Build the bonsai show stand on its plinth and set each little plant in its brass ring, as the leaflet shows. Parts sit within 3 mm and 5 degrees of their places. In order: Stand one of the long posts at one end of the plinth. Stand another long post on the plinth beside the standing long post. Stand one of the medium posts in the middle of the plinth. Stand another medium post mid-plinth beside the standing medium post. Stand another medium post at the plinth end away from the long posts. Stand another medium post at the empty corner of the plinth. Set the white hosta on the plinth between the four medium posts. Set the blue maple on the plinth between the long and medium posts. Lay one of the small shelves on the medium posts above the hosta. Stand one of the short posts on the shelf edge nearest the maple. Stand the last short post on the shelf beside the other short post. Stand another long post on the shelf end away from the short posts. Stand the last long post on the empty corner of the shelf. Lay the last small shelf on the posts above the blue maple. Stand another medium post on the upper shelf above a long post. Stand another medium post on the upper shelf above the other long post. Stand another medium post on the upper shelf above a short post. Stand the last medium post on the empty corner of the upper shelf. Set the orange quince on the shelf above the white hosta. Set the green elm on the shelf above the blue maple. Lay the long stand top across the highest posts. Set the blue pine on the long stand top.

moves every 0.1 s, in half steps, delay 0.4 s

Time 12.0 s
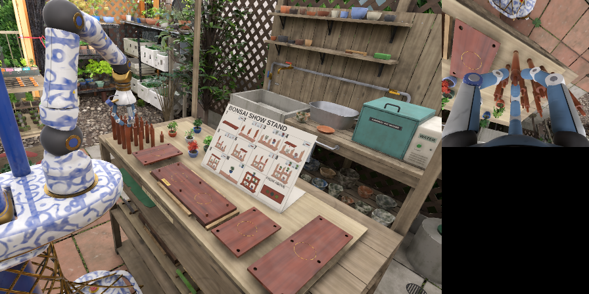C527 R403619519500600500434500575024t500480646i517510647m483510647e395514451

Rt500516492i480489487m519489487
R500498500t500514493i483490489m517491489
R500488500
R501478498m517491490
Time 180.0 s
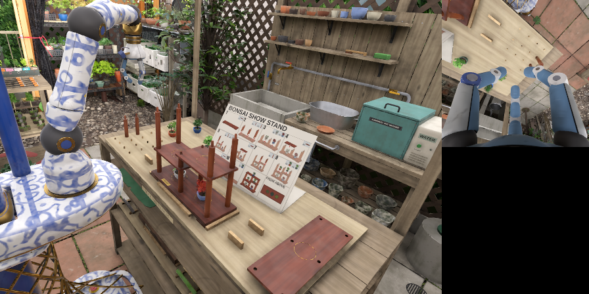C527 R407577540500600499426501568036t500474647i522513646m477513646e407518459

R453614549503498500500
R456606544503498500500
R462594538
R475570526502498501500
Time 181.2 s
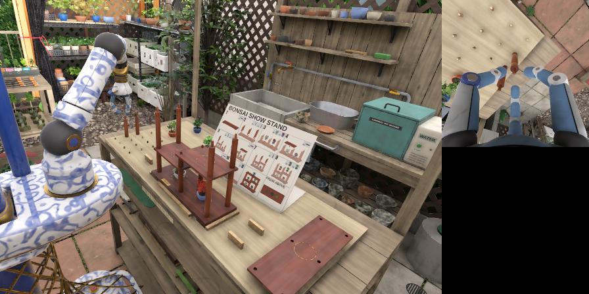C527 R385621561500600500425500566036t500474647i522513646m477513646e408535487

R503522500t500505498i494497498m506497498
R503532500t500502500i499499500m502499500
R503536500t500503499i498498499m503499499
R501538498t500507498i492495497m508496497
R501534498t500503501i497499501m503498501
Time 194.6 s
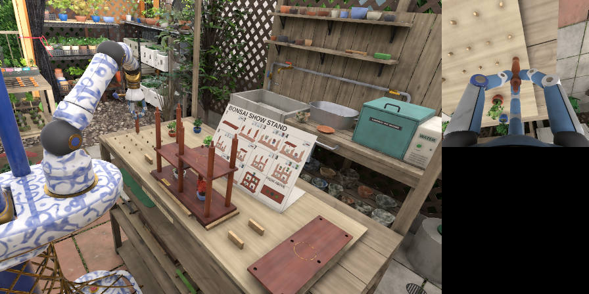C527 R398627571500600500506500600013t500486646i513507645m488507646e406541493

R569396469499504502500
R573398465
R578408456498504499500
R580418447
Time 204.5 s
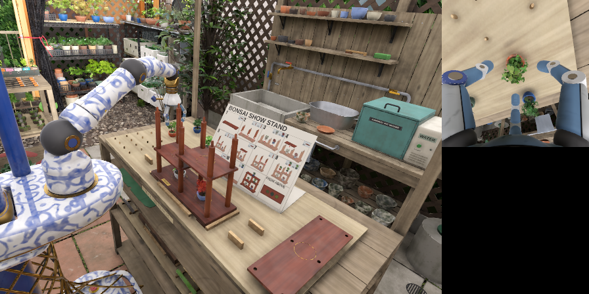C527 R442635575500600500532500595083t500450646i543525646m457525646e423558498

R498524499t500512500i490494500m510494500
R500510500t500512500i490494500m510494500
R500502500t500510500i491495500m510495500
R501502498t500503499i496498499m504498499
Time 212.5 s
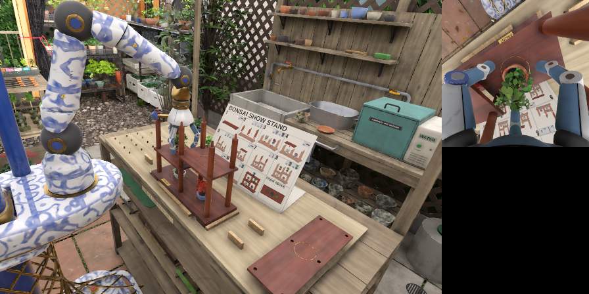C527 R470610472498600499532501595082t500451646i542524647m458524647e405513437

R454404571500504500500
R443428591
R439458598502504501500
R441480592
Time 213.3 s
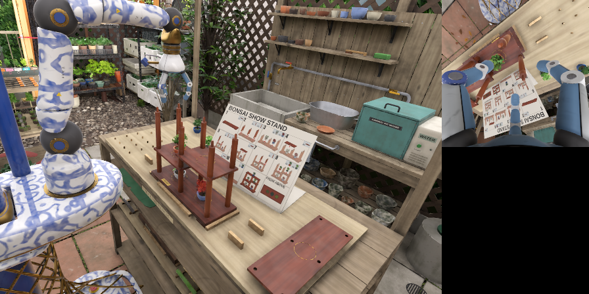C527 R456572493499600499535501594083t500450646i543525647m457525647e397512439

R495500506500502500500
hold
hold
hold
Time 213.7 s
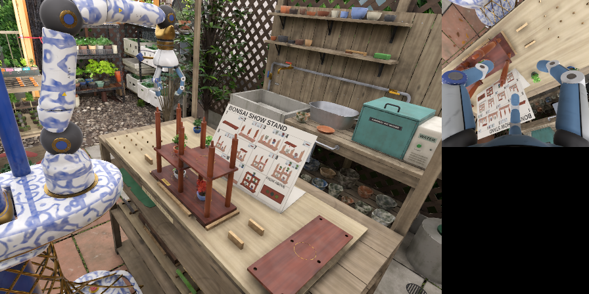C527 R451571502499600499536501593083t500450646i543525647m457525647e399512440

B502497500
B506487500
B513473500
B519460500
B524452499
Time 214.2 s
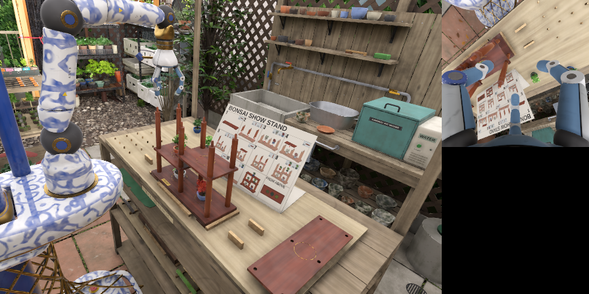C527 R450571502499600499537501593083t500450646i543525647m457525647e399512440

B526447499
B526447500
B523452500
B519462500
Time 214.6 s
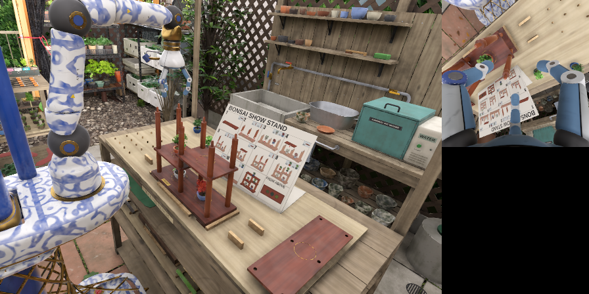C527 R463571497499600499537501593083t500450646i543525647m457525647e414512434

B513474500
B506488500
hold
hold
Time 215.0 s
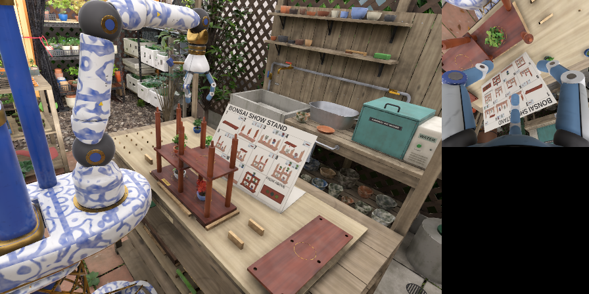C527 R485571487498600499537501593083t500450646i543525647m457525647e435512425

hold
hold
hold
hold
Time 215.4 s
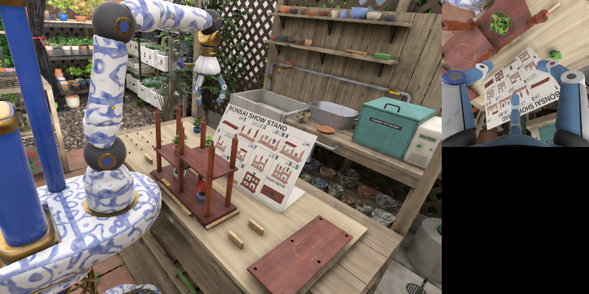C527 R489571486499600499537501593083t500450646i543525647m457525647e438512424

R495500509
R487500521
R472500545500502500500
R460504568
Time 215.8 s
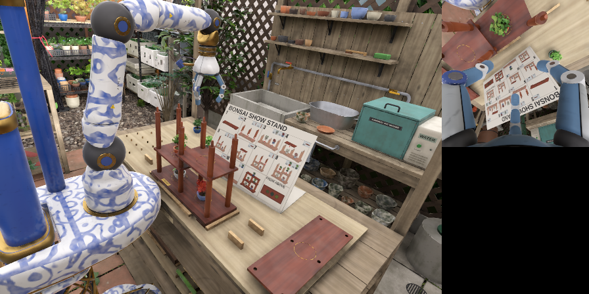C527 R489571486499600499537501593083t500450646i543525647m457525647e438512424

R453514591501502498500
R452528607501504498500
R464550609
R482570603503504500500
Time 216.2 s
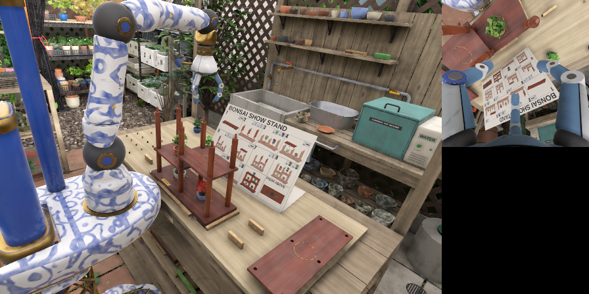C527 R485571492499600499538501593083t500450646i543525647m457525647e440513427

R504588590503504500500
R521600576501504498500
R536608563
R545610552503502500500
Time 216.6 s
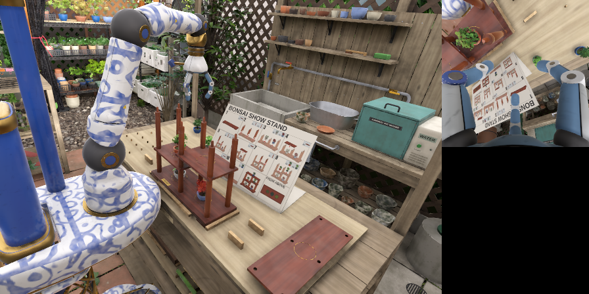C527 R477579513499600499539502592083t500450646i543525647m457525647e449518440

R549610547503502500500
R550610546503504497500
R546600542
R538584533
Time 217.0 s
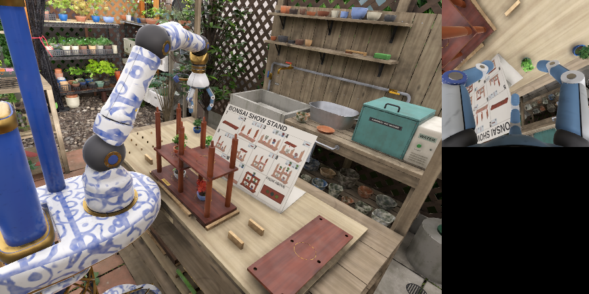C527 R481600529499600499542502591083t500450646i543525647m457525647e458528454

R527560521
R515540510
R506524502
R501514498
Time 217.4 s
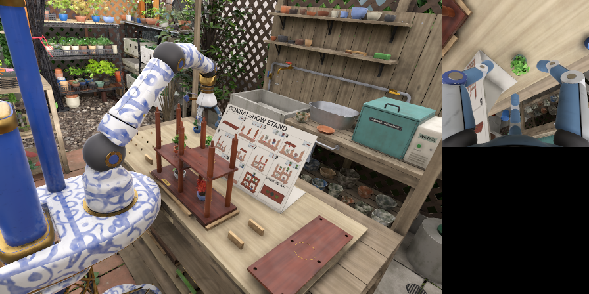C527 R490621538500600499544501590083t500450646i543525647m457525647e465540465

hold
hold
hold
hold
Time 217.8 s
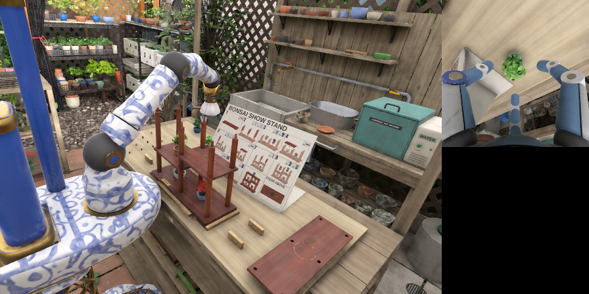C527 R493629540500600500544500590083t500450646i543525647m457525647e467543467

R500510500
R500524497
R500544497
R501558498t500503500i498499500m503499500
R500562500t500505500i496498500m504498500
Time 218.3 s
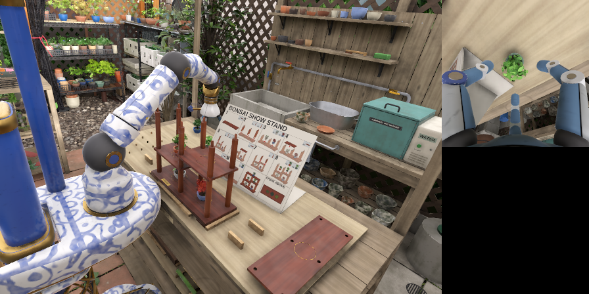C527 R493630540500600500544500590083t500450646i543525647m457525647e467543467

R500558500t500508500i493496500m507496500
R498546499t500511500i490494500m510494500
R498536499t500512500i489494500m510494500
R500520500t500512500i489494500m511494500
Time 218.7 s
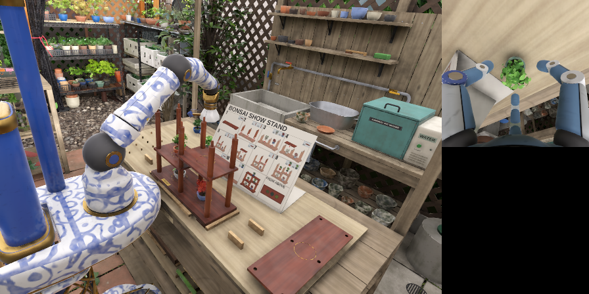C527 R493640540500600500544500590081t500451646i542524647m458524647e469547469

R501510498t500512500i489494500m511494500
R501504498t500501500i498499499m502499499
R500502500t500505499i493496498m507496498
Rt500508497i488493495m511493495
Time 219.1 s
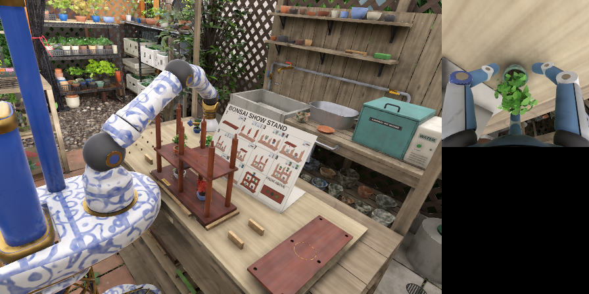C527 R493649540500600500544500590057t500464646i532518647m468519647e470550471

Rt500512497i485491495m514492495
Rt500510497i487493495
hold
R500498500
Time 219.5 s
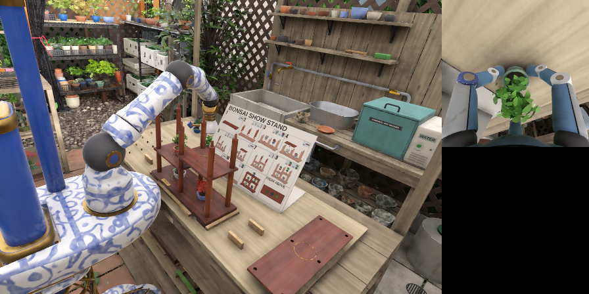C527 R493650540500600500544500590042t500471646i525514646m475515646e470550471

R500488500
R497476497
R489454488e497472479
R480434477
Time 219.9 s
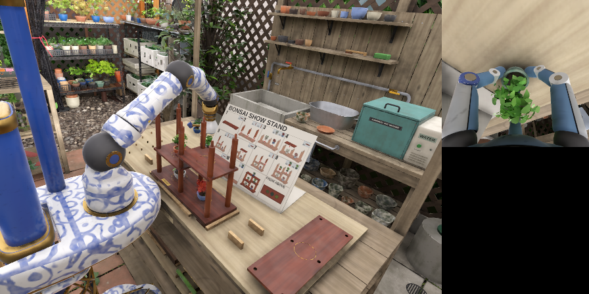C527 R493650540500600500544500590039t500472646i523513646m476514645e470550471

R471410467
R465392461
R460384458
R460384458
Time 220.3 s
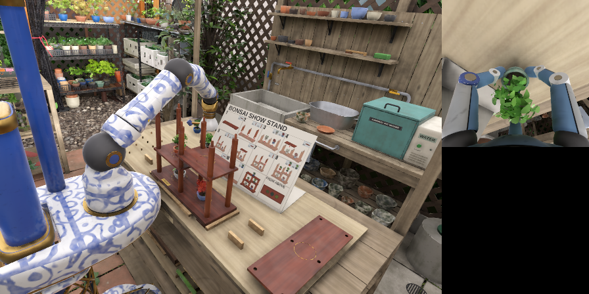C527 R492643538500600500544500590039t500472646i523513646m476514645e468544467

R460382458
R460382458
R460382458
R461384456499502502500
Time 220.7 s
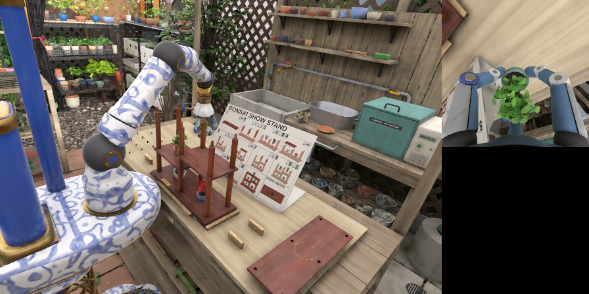C527 R484621530501600501544499590039t500472646i523513646m476514645e460529455

R464384453
R466386447
R476390437
R489400421
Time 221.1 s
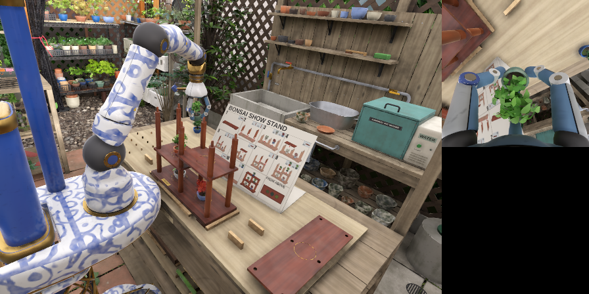C527 R477600523501600501544499590039t500472646i523513646m476514645e452521446

R504418403
R520438391
R537458384
R547476382
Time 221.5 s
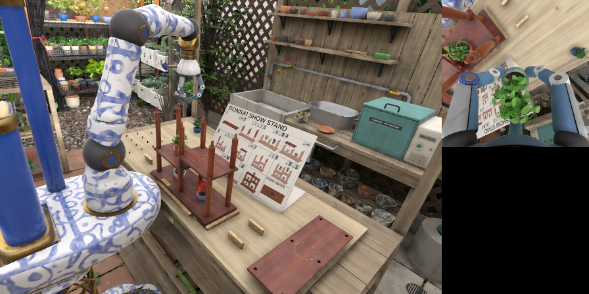C527 R471577512501600501544499590039t500472646i523513646m476514645e442515435

R554490380
R556498380
R558506381496500502500
R555518384
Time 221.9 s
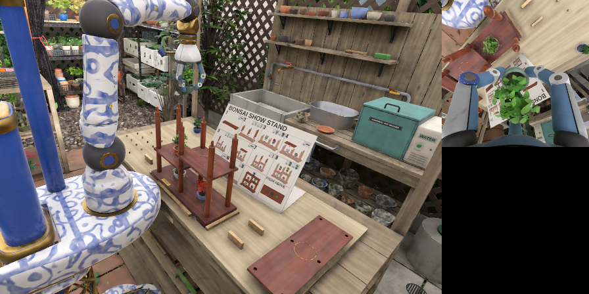C527 R475563487501600501544499590039t500472646i523513646m476514645e428511419

R553542393
R547564403
R537590424
R526608446
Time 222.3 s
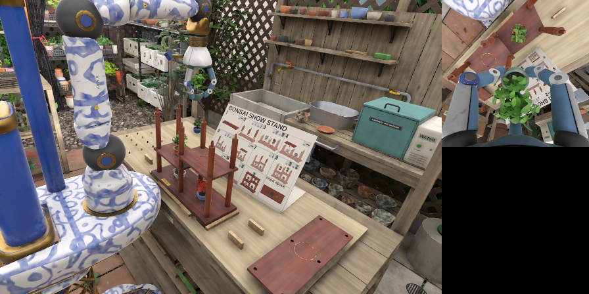C527 R487563463500600501544500590039t500472646i523513646m476514645e422511414

R515610471
R506600487
R503572497
R501546498
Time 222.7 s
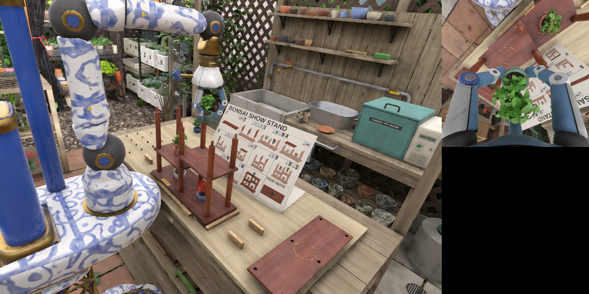C527 R495579445500600500544500590039t500472646i523513646m476514645e421511413

R500524500
R500514500
R500506500
hold
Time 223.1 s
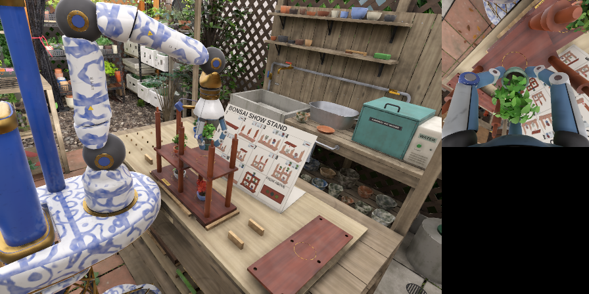C527 R497597442500600500544500590039t500472646i523513646m476514645e425511414

hold
hold
R501510498
R500520497500500503500
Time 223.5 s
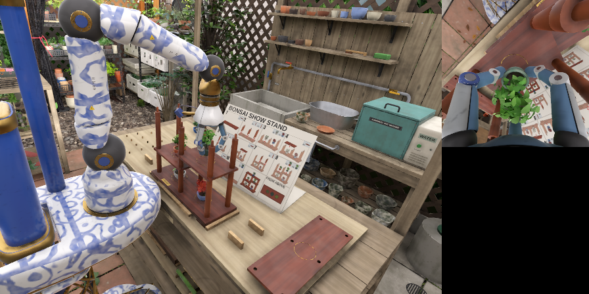C527 R497600442500600500544500590039t500472646i523513646m476514645e425511414

R500526497499500504500
R501526498
R501520498
R498512499
R500506500
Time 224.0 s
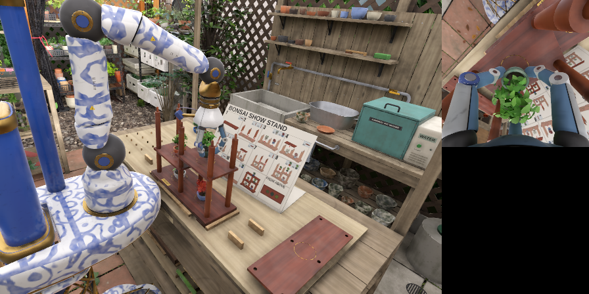C527 R497602442499600500545501590039t500472646i523513646m476514645e427511415

R500504500
hold
hold
R500500500t500505498i494497498m505497498
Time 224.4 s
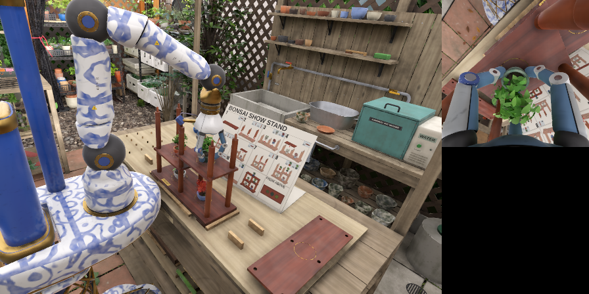C527 R497606442498600499545501590038t500473646i523513646m476514645e428511415

R500498500t500499500i499500500m501500500
R500496500i501500500m499500500
Rt500498500i501501500m499501500
Rt500498500i502501500m498501500
R500500500t500497500i502501500m498501500
Rt500492500i508505500m492504500
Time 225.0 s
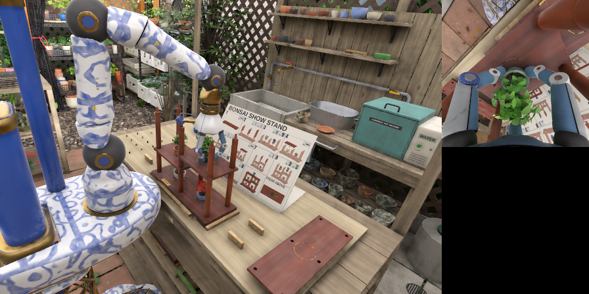C527 R497606442498600499545501590040t500472646i524514646m475514646e428511415

Rt500491500i508505500m492505500
hold
Ri504502501m497502501
R500498500t500497501i503502501m497502501
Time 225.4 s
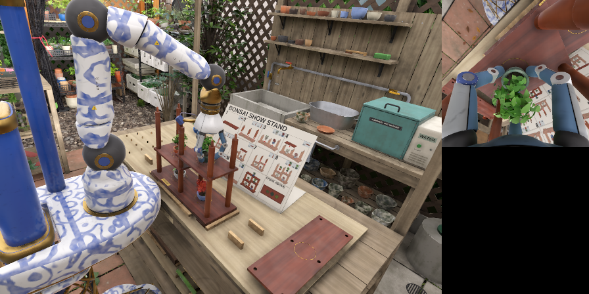C527 R497606442498600499544502590045t500469646i526515646m473515646e428511415

R500488500t500492500i507504500m493504500
R500474500t500497500i503502500m498501500
R500446500t500494500i506504500m494503500
R501418498499500502500t500491500i509505500m491505500
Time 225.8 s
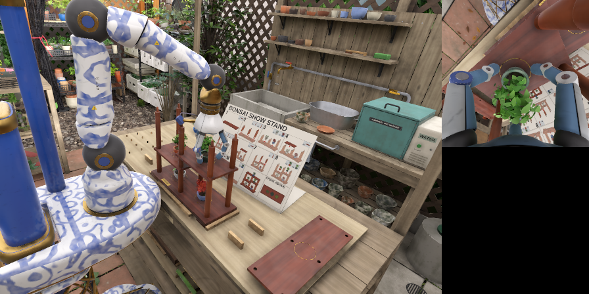C527 R497606442498600499544502590063t500461646i534520646m466520646e428511415

R508394494499502502500t500485500i513508500m487508500
R520382489499504502500t500482500i516509500m485509500
R542386476497506500500t500483500i516509500m484509500
R564400463496508502500t500483500i516509500m484509500
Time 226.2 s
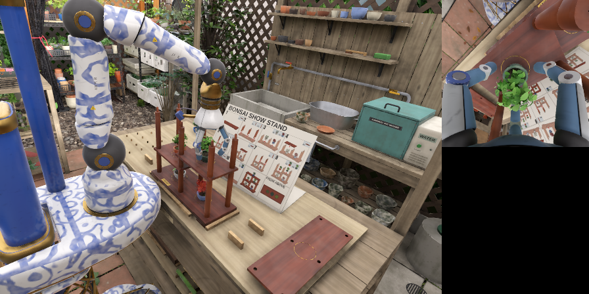C527 R497597442498600499544501590075t500454647i539523647m461523647e425511414

R587426448495510503500t500485500i516509499m484509499
R603452439495512503500t500485498i515508497m485509497
R613478434496512502500t500490498
R615496431496512502500t500493498
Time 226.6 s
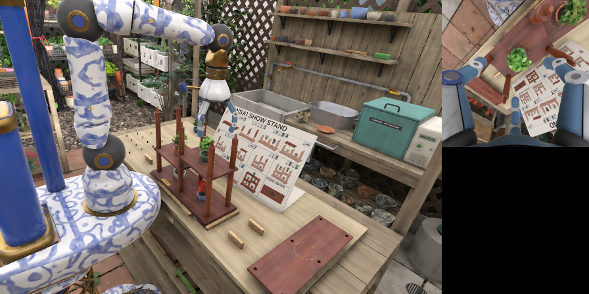C527 R503574438498600498547503588117t500433647i557533647m443533647e429511415

R612512428493512502500t500495498
R608528427493512502500t500498500e612544493
R598548426494512500500
R588566423494512500500t500501500
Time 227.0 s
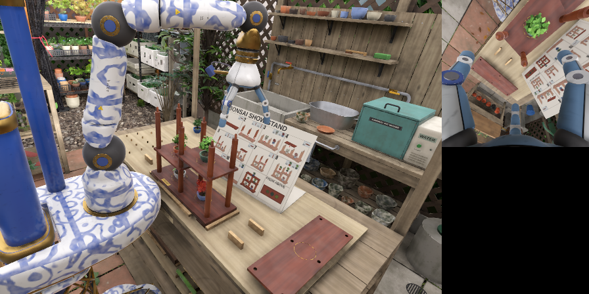C527 R524565426495600496554506584142t500416645i574542645m426543645e450514419

R571586427494512500500t500501500
R556600432496512502500
R539610436496510502500
R528618440496510499500
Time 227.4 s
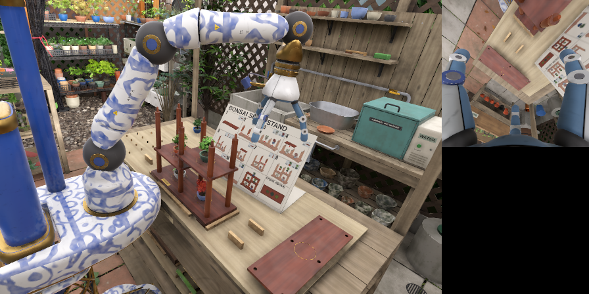C527 R545572411493599493561510579142t500413645i574543644m426543644e472524417

R521622445496510499500
R519622445496508502500
R519622445496508502500
R519620445497508500500
